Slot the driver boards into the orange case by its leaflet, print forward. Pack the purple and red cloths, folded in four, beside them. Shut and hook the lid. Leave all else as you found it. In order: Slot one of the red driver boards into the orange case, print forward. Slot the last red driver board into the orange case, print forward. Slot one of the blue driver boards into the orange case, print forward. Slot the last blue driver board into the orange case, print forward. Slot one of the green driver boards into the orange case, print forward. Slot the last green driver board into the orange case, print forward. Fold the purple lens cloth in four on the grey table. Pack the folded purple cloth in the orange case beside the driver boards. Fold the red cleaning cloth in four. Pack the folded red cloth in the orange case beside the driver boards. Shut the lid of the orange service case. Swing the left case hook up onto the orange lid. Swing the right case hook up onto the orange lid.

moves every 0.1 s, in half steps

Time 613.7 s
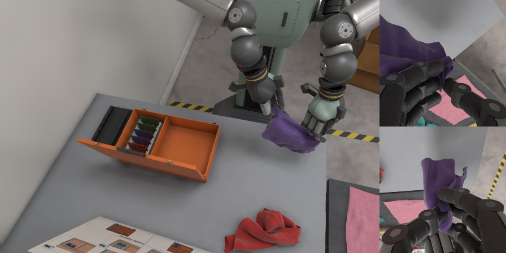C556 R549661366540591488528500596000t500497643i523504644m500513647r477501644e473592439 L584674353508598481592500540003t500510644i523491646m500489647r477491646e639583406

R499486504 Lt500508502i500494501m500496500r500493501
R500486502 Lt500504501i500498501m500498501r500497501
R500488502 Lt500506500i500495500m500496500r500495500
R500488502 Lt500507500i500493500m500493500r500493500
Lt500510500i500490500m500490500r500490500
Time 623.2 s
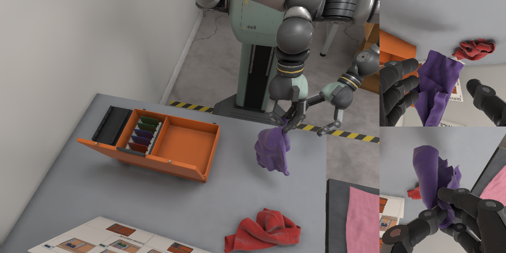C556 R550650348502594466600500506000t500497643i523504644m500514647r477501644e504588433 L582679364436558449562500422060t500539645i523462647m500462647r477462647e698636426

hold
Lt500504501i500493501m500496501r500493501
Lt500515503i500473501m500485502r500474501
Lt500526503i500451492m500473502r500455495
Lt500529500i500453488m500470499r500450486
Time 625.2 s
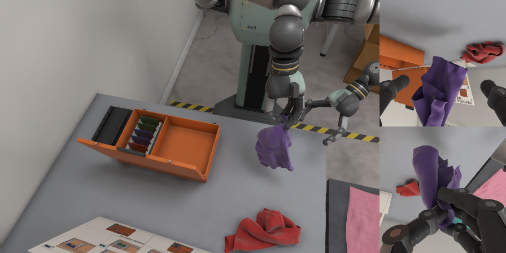C556 R551650351509594466597500525000t500497643i523504644m500514647r477501644e498587435 L585684362429558460550500413087t500557645i523398629m500452646r477399631e700641430

R499496512500478500500 L510512494500516500500t500492500m500511501
R497496512498478500500 L510512494500516500500t500491500m500511500
R497498512498478500500 L507512496500516500500t500491500m500505500
R497498512500478500500 L503512495498516500500t500491500m500505500
R499498512500478500500 L501510494498516500500t500491500m500504500
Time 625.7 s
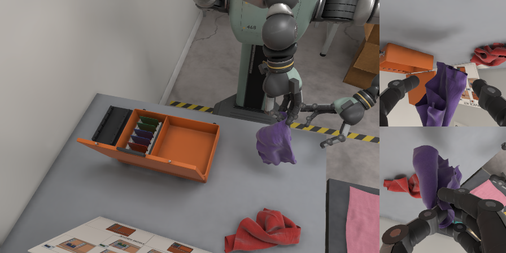C556 R551650353516594469589500545000t500497643i523504644m500514647r477501644e493586436 L587687360424558470536500407064t500545645i523398629m500464647r477399631e700642430

R499496512498478500500 L501510494500516502500t500491500
R499496512498478500500 L501510496500516502500t500491500
R499498512500478500500 L497510497500516502500t500498499m500505499
R497498512500480500500 L497510497500516502500m500501500
R495498511498480500500 L499510496500516502500t500498500
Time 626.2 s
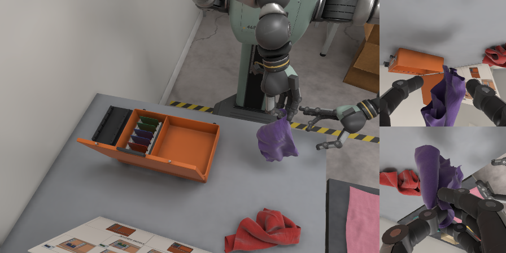C556 R551649356522593472579500562000t500497643i523504644m500514647r477501644e489586437 L587691359419556482521500402053t500539645i523398629m500468646r477399631e699640427

R497496512499478498500 L497510495500516502500t500496500m500504500e489500477
R497496512500478498500 L497510495500516500500t500491499i500504504m500511498r500501501
R497498512500478500500 L497510495500516502500t500498500i500499500m500499500r500498498
R497498512500478500500 L497506493500516502500
R497496514498478500500 L497508495500516502500i500499499
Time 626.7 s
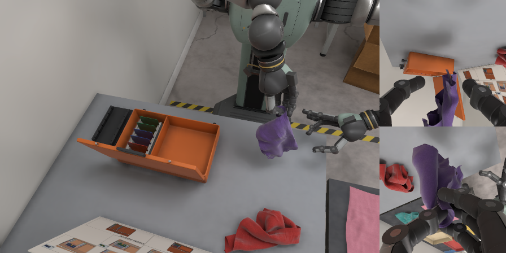C556 R551649358528593477564500577000t500497643i523504644m500514647r477501644e485586438 L587694357417555495506500400048t500534645i523398630m500469646r477400631e695639421

R497496514498478500500 L497508495500516502500i500499499r500497497
R497498512500480500500 L497508495500516502500
R498498510500482500500 L497506495500514502500i500498498
R498498510500482500500 L497506495500512502500
R496498509500484500500 L497504497500510500500
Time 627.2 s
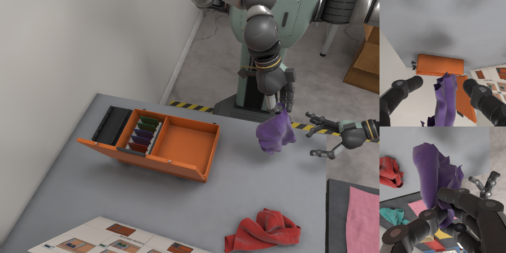C556 R550649361532593482549500587000t500497643i523504644m500514647r477501644e483586439 L586696355416553506493500400050t500535645i523399631m500468647r477399631e691637415

R496498509498488500500 L496502499500510500500
R498498508498492500500 L498502500
L498500500500502500500
R499498504 L500498502500502500500
hold
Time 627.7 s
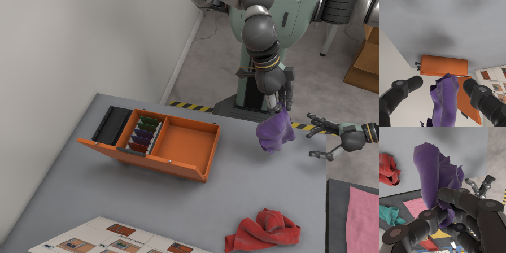C556 R550649361533593483545501589000t500497643i523504644m500514647r477501644e483586440 L586696355416553510488500401050t500535645i523399631m500468647r477399631e689636412

hold
hold
hold
L500498502
hold
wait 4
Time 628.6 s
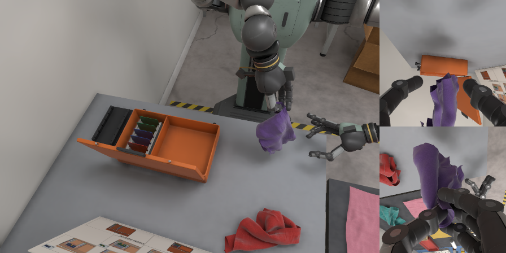C556 R550649361533593483545500589000t500497643i523504644m500514647r477501644e483586440 L586696355416553510488500401050t500535645i523399631m500468647r477399631e689636412

L497500505500498500500t500498500i500498498m500502500r500498498
L494500509500494500500t500495500m500504500
L491502512500490500500t500496499i500499499m500506499
L488502516498488500500t500499500i500498498m500501500
L486502515498486500500t500499500m500501500
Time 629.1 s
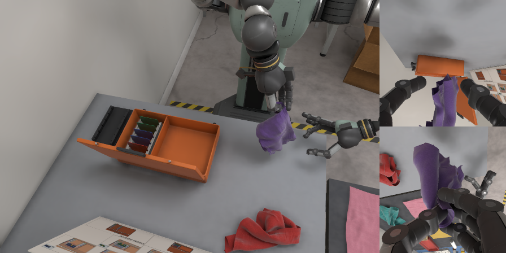C556 R550649361533593483545500589000t500497643i523504644m500514647r477501644e483586440 L584697357415553503496500400043t500531645i523400632m500472646r477400632e691638415

L486502515500484500500t500495500i500498499m500507499r500498498
L486504517500486500500t500499500i500497497m500501500r500497497
L486504517500486500500t500498500i500498498m500503500r500497497
L486504517500486500500t500501500i500498498m500497501r500496496
L488502516500486500500
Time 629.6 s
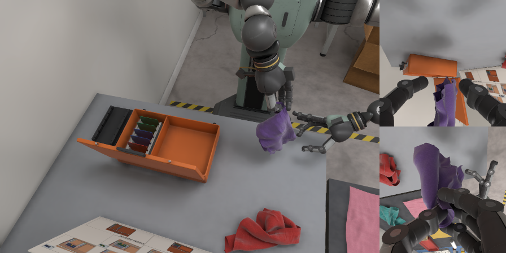C556 R550649361533593483545500589000t500497643i523504644m500514647r477501644e483586440 L580699360416553492510500401038t500530645i523398629m500474646r477401632e694640419

L491500512500488500500
L494500509
L497500505498498500500
hold
L499498504500498500500
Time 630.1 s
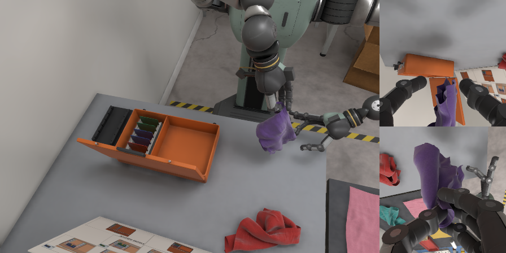C556 R550649361533593483545500589000t500497643i523504644m500514647r477501644e483586440 L579699361416553488515500401040t500530645i523397629m500472647r477401632e695641420

hold
hold
L498492501t500499500m500502500r500497497
L498486501500498502500
L497476503500494502500t500496499i500502502m500507498r500498498
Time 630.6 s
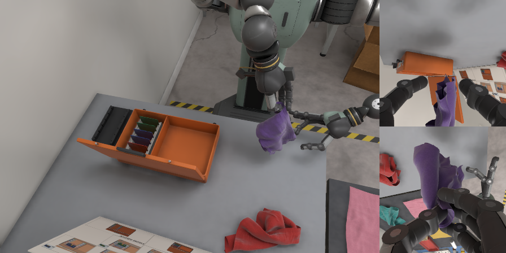C556 R550649361533593483545500589000t500497643i523504644m500514647r477501644e483586440 L579698361416553486516500401038t500530645i523397629m500474647r477401633e696641421

L495470505500490502500t500499500i500500501m500501500r500496497
L490470506500490502500m500502500
L490474506500490502500t500495499i500502502m500507498r500498498
L489478504500490502500t500500501i500500499m500499500r500498498
L486482505498490501500t500499500i500499499m500501500r500499499
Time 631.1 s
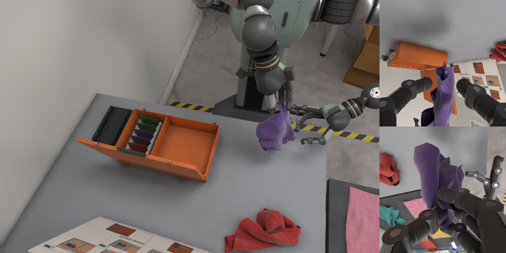C556 R550649361533593483545500589000t500497643i523504644m500514647r477501644e483586440 L577691362417551478526500403031t500527644i523400631m500478645r477398630e697641423

L485488505498492501500t500500501i500498498m500495502
L483494504500492502500i500496496m500497501
L479498501i500497497
L476500497i500496497
L479502495i500498498
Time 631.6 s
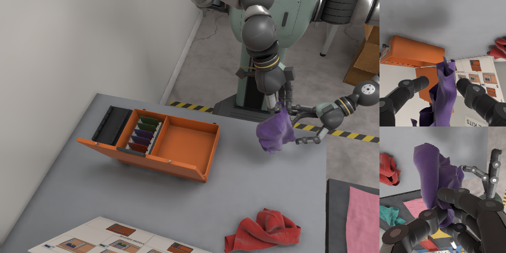C556 R550649361533593483545500589000t500497643i523504644m500514647r477501644e483586440 L572690361417550474530500405034t500527645i523399630m500475647r477398630e695640420

L484502498i500498498
L494500501
hold
L500498502
hold
hold
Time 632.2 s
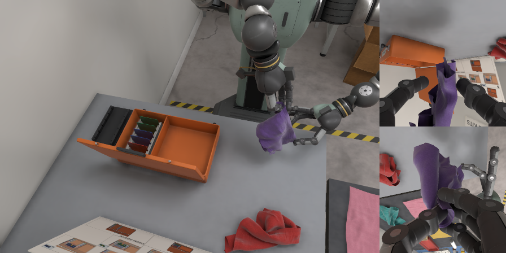C556 R550649361533593483545501589000t500497643i523504644m500514647r477501644e483586440 L571691361417550474530500405034t500526645i523398629m500475647r477398630e694640418

hold
hold
Lt500499500m500501500
Lm500502500
Lt500495499i500502501m500508498r500501501
Lt500498500i500499500m500502500r500499499
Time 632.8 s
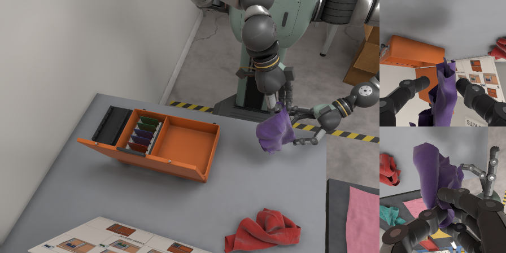C556 R550649361533593483545500589000t500497643i523504644m500514647r477501644e483586440 L571691361417550474530500405030t500525645i523398630m500477646r477398630e694640418

Lt500496499i500500501m500505499r500501500
Lt500500501i500498499m500499501r500499499
Lt500497500m500502500
Lt500496499i500501501m500505499r500500501
Lt500499500i500501500m500499500r500500501
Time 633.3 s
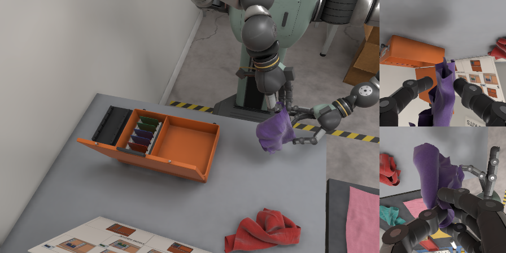C556 R550649361533593483545500589000t500497643i523504644m500514647r477501644e483586440 L571691361417550474530500405023t500522645i523397629m500481646r477397629e694640418

Lt500497500m500502500
Lt500499500m500502500
Lt500501500m500499500r500499499
Lt500498500i500496496m500501500
Lt500496499i500496496m500505499r500501501
Lt500501500i500495496m500499500r500499500
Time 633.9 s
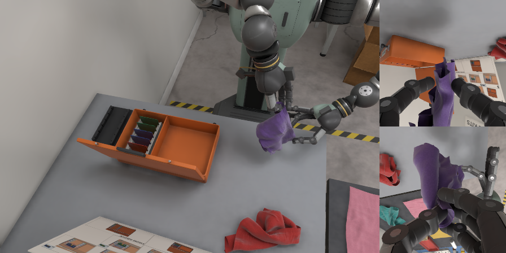C556 R550649361533593483545500589000t500497643i523504644m500514647r477501644e483586440 L571691361417550474530500405018t500519645i523402633m500483646r477398629e694640418

Lt500498501m500501501
Lt500496499i500497497m500505499r500501501
Lt500501500i500498498m500499500r500501501
Lt500498500i500498498m500501500r500499499
Lt500499500m500501500r500499499
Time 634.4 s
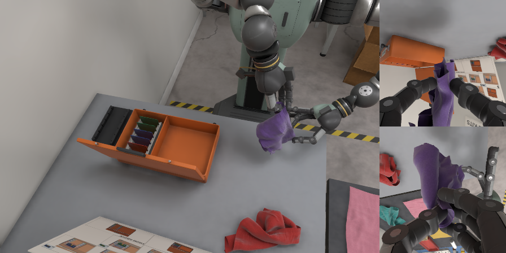C556 R550649361533593483545500589000t500497643i523504644m500514647r477501644e483586440 L571691361417550474530500405015t500518644i523401632m500485646r477398630e694640418

Lt500493498i500499499m500510497r500501501
Lt500489496i500502502m500516493r500505504
Lt500488496i500505504m500517493r500507506
Li500506505r500507506
Lt500492497i500506504r500506505
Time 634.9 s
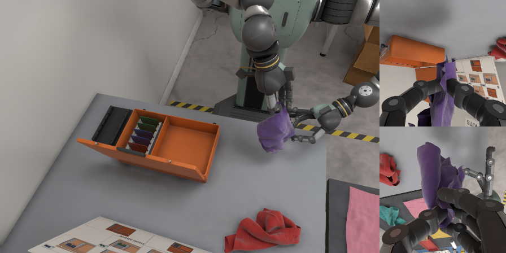C556 R550649361533593483545500589000t500497643i523504644m500514647r477501644e483586440 L571691361417550474530500405000t500511643i523405636m500494643r477404635e694640418

Li500505504m500512495r500506504
Lt500491496
Lr500503502
hold
Li500501500
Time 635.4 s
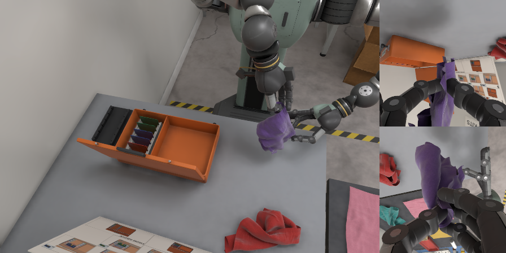C556 R550649361533593483545500589000t500497643i523504644m500514647r477501644e483586440 L571691361417550474530500405000t500512643i523411640m500494643r477414642e694640418

hold
Li500502501
Li500505503
Li500506503
hold
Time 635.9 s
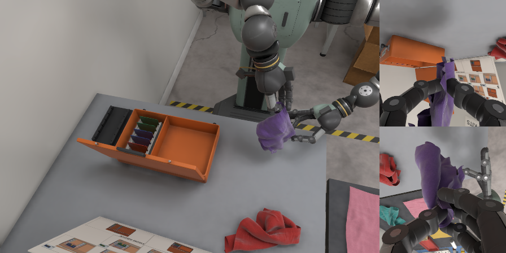C556 R550649361533593483545500589000t500497643i523504644m500514647r477501644e483586440 L571691361417550474530500405000t500512643i523416642m500494643r477414642e694640418

hold
Li500504502
hold
L500498502
R497500505500498500500 L501496502500502498500i500502501
R496502507 L504496501501504496500
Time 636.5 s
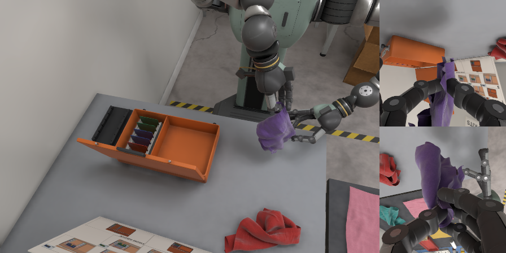C556 R550649362533593483544500590000t500497643i523504644m500514647r477501644e482586440 L571690361418550474530500404000t500512643i523421645m500494643r477414642e694640418

R494506509500498500500 L506494499499506494500
R491510512500498500500 L511492498500506490500
R488512516500496500500 L515488499503508486500
R488514518502494500500 L516486500504510484500
R487516520501494502500 L516486500502512484500e487476487
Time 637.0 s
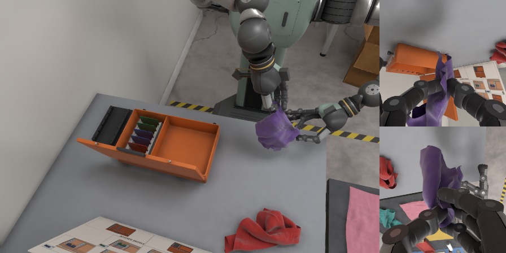C556 R548652364534593485541500591000t500497643i523504644m500514647r477501644e479587440 L574689360421559481523499403000t500511643i523422645m500494643r477414642e693637417

R489518520501496502500 L517486498502514484500e485474484
R489518520500496502500 L518486500504514484500e483474484
R489520520500494502500 L516486502504512482500
R487518520500494502500 L514484503502512482500
R487518520502494500500 L514484503502514482500
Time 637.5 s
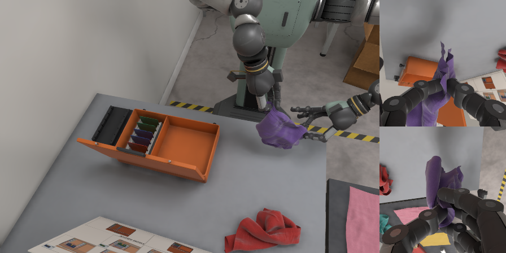C556 R545658369532594487537501593000t500497643i523504644m500514647r477501644e475588441 L579685360429570492511499401000t500511643i523422645m500494643r477413642e689630414

R491518521502496500500 L512484503502514484500
R491520521500496500500e488504506 L511484505500514484500
R491520521500496500500 L511486507497514485500
R491518522 L510484509497516485500
R491516521500496500500 L511484507497514485500
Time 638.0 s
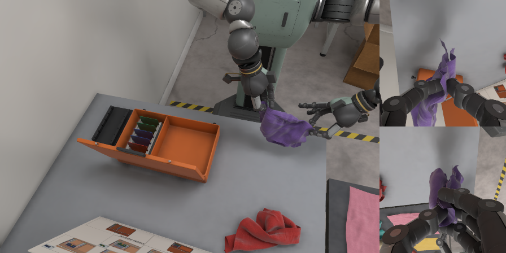C556 R543663374532594489534500594000t500497643i523504644m500514647r477501644e470589443 L583682361440580501497499400000t500511643i523422645m500494643r477413642e685624410

R492518519 L510482509497514485500
R493520521500498500500 L512482511500514484500
R493520521500498500500 L512482511500514484500
R493520521500496500500 L509484514497516485500
R493520521500496500500 L509482514497516485500
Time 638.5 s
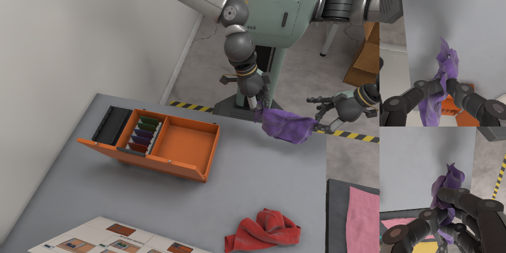C556 R541669379532594490531500595000t500497643i523504644m500514647r477501644e466592444 L587678363452588507483498401000t500511643i523422645m500494643r477413642e679616407

R493518521 L509482514499514485500e473462494
R494516517500498500500 L505484514499512487500
R494512515 L504486511498510489500
R495510511500498500500 L504490509498506491500
R498506508 L503494507499504496500
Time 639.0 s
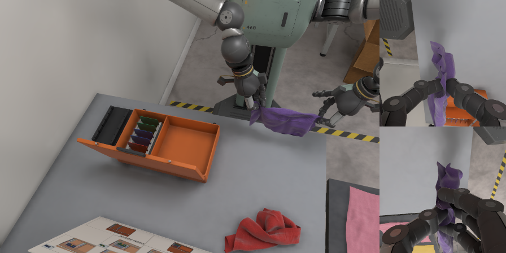C556 R539673382533594490529500596000t500497643i523504644m500514647r477501644e463593445 L589674366463592510473500404000t500511643i523422645m500494643r477413642e674609407

L501496506501504496500
R499500504 L499498504500502498500
hold
R499498504
hold
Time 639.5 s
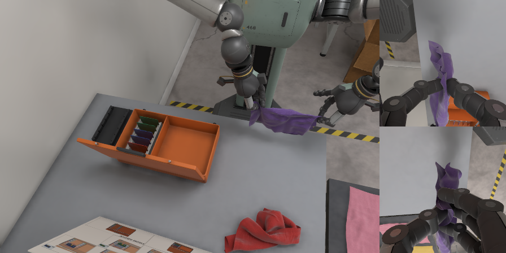C556 R539674383533594491529500596000t500497643i523504644m500514647r477501644e462594445 L589674367464593511471500404000t500511643i523422645m500494643r477413642e674608406

hold
hold
hold
hold
hold
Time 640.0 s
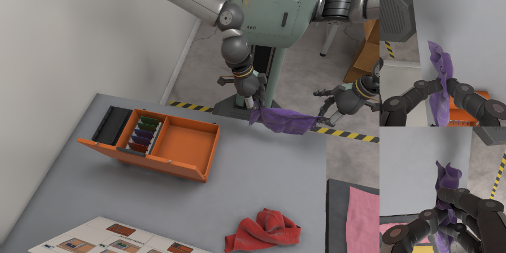C556 R539674383533594491529500596000t500497643i523504644m500514647r477501644e463594445 L589674367464593511471500404000t500511643i523422645m500494643r477413642e674608406

hold
hold
R499498506 L501498506
R500498510 L502498511500500498500
R502498517501500502500 L502498517499500496500
R505500524503500503500 L505498524499500494500
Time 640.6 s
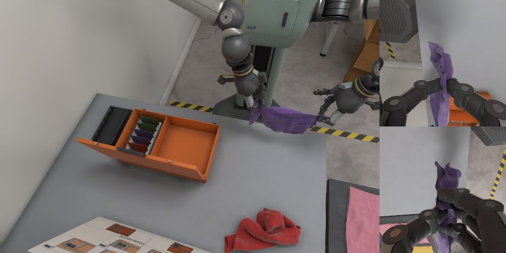C556 R540674384532594491529500596000t500497643i523504644m500514647r477501644e462593445 L589674368465593511471501404000t500511643i523422645m500494643r477413642e674608407

R507500532505500505500 L507498530500500492500
R508500537505500505500 L508500537500500492500
R511502542505498505500 L511502542500500490500
R510504543507498506500e514486501 L512502544503500488500
R510504543508500508500 L510504543503502488500e494478509
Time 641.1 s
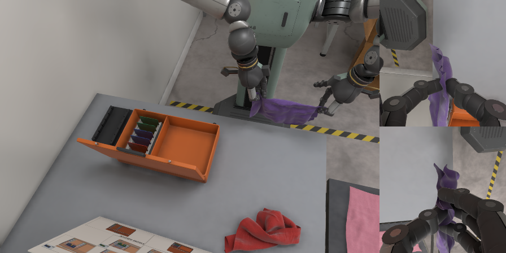C556 R542675394527596496528496596000t500497643i523504644m500514647r477501644e464591446 L592675378474596512472504404000t500511643i523422645m500494643r477413642e675607409

R509506541508500508500 L509506539501502488500e491472512
R509508539506498508500 L510506537501500488500e490478508
R508508535506500508500 L508508537501500488500
R508512535509500506500 L506510534503500488500
R509514533507500506500 L507514532503500488500
